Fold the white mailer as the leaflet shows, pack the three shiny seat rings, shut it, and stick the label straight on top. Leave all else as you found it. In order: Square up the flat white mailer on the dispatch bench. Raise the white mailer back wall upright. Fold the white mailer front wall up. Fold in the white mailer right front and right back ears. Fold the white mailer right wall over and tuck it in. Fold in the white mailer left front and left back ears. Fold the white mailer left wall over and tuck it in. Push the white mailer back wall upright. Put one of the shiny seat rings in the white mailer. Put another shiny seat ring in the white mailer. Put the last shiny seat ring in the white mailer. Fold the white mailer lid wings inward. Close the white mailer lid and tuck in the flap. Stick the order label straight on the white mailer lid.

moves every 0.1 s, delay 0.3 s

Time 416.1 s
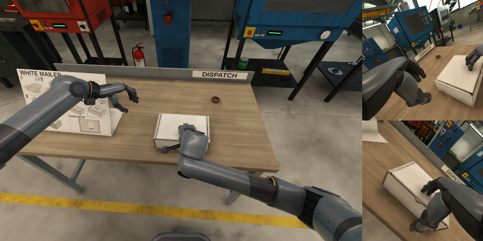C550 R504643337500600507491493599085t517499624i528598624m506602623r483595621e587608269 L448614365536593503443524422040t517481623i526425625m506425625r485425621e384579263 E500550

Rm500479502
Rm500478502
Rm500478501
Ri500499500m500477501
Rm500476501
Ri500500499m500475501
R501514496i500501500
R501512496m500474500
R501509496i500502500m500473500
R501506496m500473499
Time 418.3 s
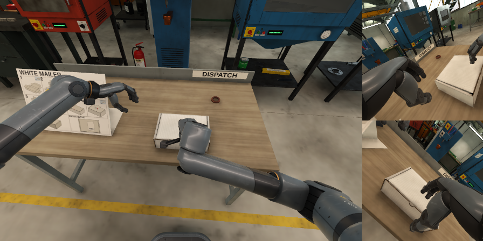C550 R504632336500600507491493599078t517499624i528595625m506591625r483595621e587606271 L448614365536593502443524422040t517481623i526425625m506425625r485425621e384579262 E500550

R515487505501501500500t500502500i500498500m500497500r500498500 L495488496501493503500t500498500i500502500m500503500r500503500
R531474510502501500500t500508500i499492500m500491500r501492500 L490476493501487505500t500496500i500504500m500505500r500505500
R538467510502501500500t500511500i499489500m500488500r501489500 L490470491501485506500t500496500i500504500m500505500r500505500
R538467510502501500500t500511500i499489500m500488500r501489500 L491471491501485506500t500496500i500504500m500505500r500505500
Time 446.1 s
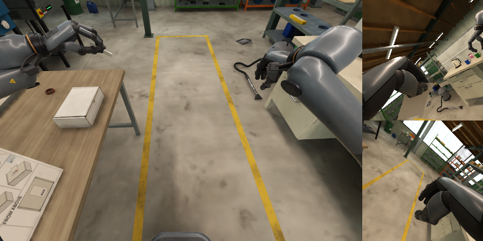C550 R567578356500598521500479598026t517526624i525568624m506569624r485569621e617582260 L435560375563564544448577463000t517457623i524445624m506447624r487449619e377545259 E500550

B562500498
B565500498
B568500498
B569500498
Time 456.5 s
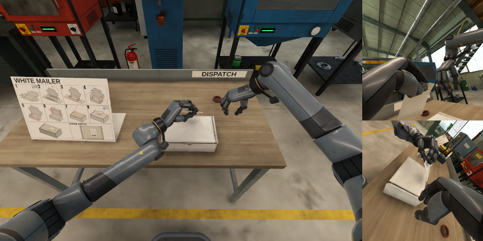C550 R557627367500600500402500518026t517526624i525568624m506569624r485569621e603585280 L515618358584540536483583447000t517457623i524445624m506447624r487449620e415612260 E500550

R493500501 L502507500499500494500
R485501501 L503514498498499489500
R481501501 L503517496497499488500
R482501500 L501515495496499489500
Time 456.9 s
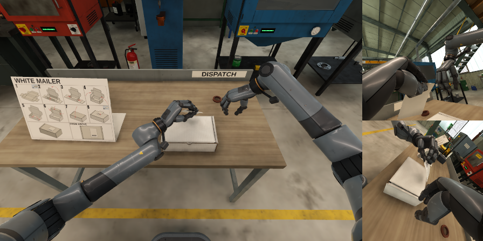C550 R556627367500600500402500519026t517526624i525568624m506569624r485569621e602585281 L515619358585538535485583447000t517457623i524445624m506447624r487449620e416612261 E500550

R483501500 L500513495497500493500
R483501500 L500512495498500496500
R482501501 L500510494498500498500
R483501501 L500510492
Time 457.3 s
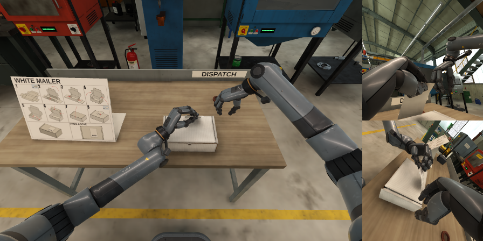C550 R549627368500600500402500519026t517526624i525568624m506569624r485569621e600586282 L516624357590527535498582443000t517457623i524445624m506447624r487449620e420615259 E500550

R483501501 L500510490499500501500
R482501500 L500511489499500501500
R483501500 L500511490
R483502501 L500512492
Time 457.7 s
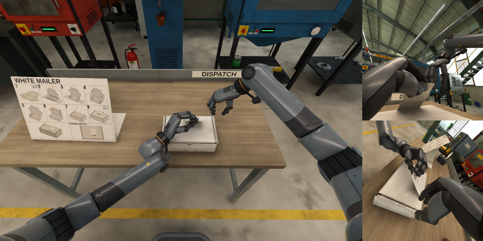C550 R542628368500600500402500519026t517526624i525568624m506569624r485569621e597587284 L516629354590526535500581441000t517457623i524445624m506447624r487449620e421616257 E500550

R482502501 L500510495
R483501501 L500510497
R483501501 L500508498
R484502500 L500507498
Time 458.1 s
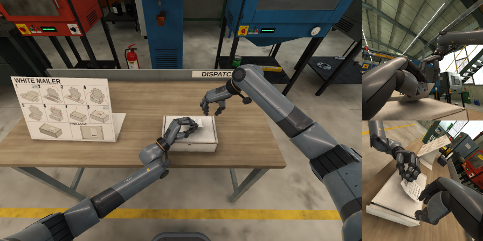C550 R534629368500600500402500519026t517526624i525568624m506569624r485569621e594588286 L516634350590526534499580440000t517457623i524445624m506447624r487449620e421617254 E500550

R490501500 L500505499
hold
R500500501
hold
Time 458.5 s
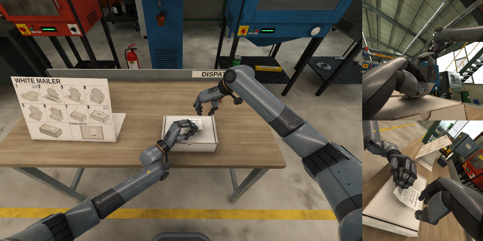C550 R527629368500600500402500518026t517526624i525568624m506569624r485569621e591589288 L516636349590527534498580440000t517457623i524445624m506447624r487449620e421617254 E500550

hold
hold
hold
R499500501
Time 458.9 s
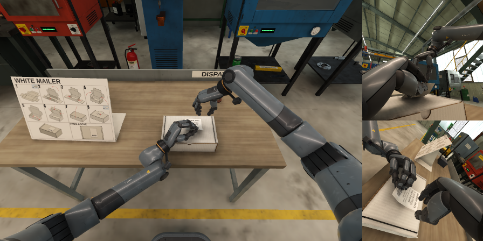C550 R527629369500600500402500519026t517526624i525568624m506569624r485569621e590589288 L516636349590529534497580440000t517457623i524445624m506447624r487449620e421617254 E500550

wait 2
R499500500
hold
R500500500
R493504500 L499502500500499497500
R479511500 L499501500498499497500
R472517499 L499500500
R477521497 L499500500499500497500
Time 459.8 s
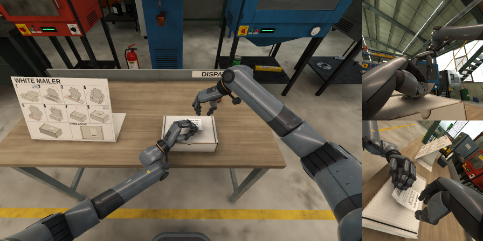C550 R526629369500600500402500519026t517526624i525568624m506569624r485569621e590589288 L516636349590529534497580440000t517457623i524445624m506447624r487449620e421617254 E500550

R487522496
R495520496
R499516498 Lm500510494
R501513498
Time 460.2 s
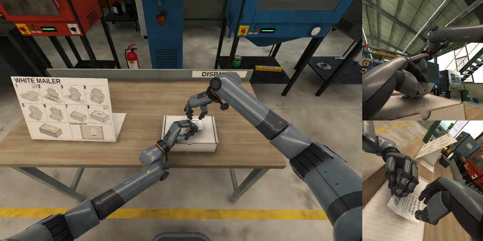C550 R517637368500600500402500519026t517526624i525568624m506569624r485569621e585591289 L516636349590528533499579438000t517457623i524445624m506447624r487449620e422617253 E500550

R500509499
hold
hold
Lt502486495i499511495m500507496
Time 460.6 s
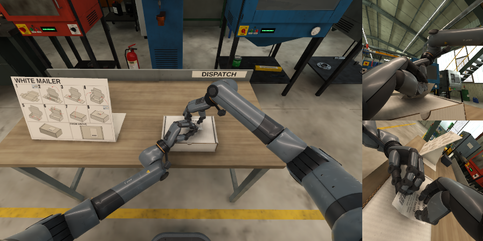C550 R516643367500600501402500519026t517526623i525568624m506569624r485569621e583594288 L516636349590528533498578438000t517458623i524445624m506447623r487449620e421617253 E500550

Rm500500501 Lt501495499i500504499m500503499r500501500
Lt500501500i500499500m500499500r500499500
Lt500501500m500498500r500498500
Lt500502500i500498500m500498500r500497500
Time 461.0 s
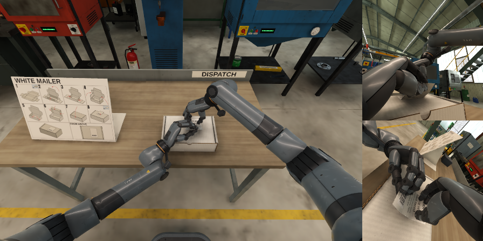C550 R516643367500600501402500519026t517526623i525568624m506568624r485569621e583594288 L516636350590528533498579438000t516458623i524445624m506447623r487449620e421617254 E500550

Lt500502500i500497500m500497500r500497500
L500501500t500507500i501494500m500494500r499493500
Lt501515500i501488501m500488501r499489501
Lt501517500r499488501
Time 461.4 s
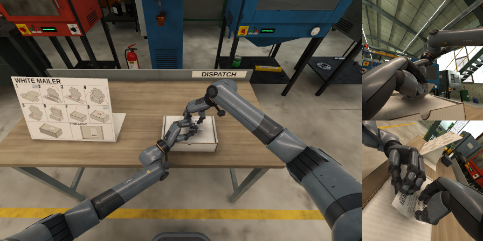C550 R516643367500600501402500518026t517525624i525568624m506568624r485569621e583594289 L516636349590528533499579438000t516460623i524443624m506445624r487446620e421617254 E500550

Lt501515499i501494501m500492501r499491501
Lt502510499m500497500
hold
hold
